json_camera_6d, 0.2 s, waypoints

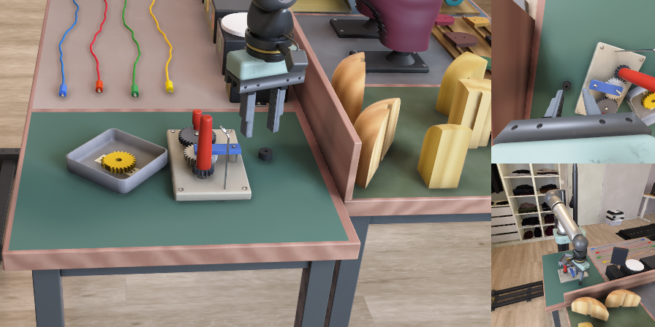R 22 -58 1191, -8 85 51, -87 19 -45, 36. Camera 642, 8 -85 -53
{"arm": {"position": [0.022, -0.058, 1.191], "rotation": [0.487, 0.484, -0.727, -0.870, 0.191, -0.455], "gripper": 0.036}}

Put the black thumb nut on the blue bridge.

{"arm": {"position": [0.035, -0.057, 1.201], "rotation": [0.719, 0.418, -0.555, -0.690, 0.334, -0.642], "gripper": 0.036}}
